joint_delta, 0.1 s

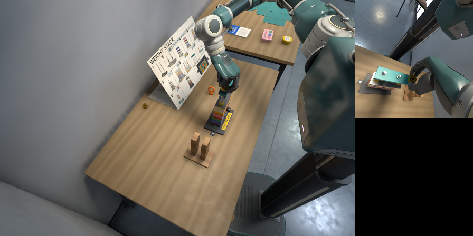R joints 94 74 -103 126 123 -83 -103, 296 -195 284, 4 8 -100, -85 53 0, 20, tips 15 29 124, 24 63 125, 6 65 125, -10 43 56, -21 40 53. Torso joints 765. Base. Camera 338 371 868, 15 -55 -82, -98 -21 -4

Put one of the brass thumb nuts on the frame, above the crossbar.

R496500499498497502497485t500508498i499497499m500494498r500500500l500501500 B500500500
